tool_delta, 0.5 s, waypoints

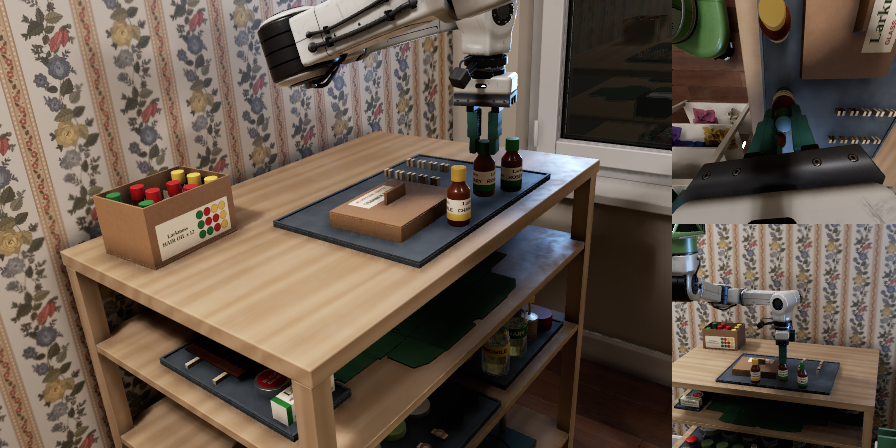R 234 300 1037, 0 100 0, -88 0 48, 23. Base. Camera 412, -3 38 92, 100 8 0

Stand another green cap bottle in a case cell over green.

R512514393500500500477 B500500500
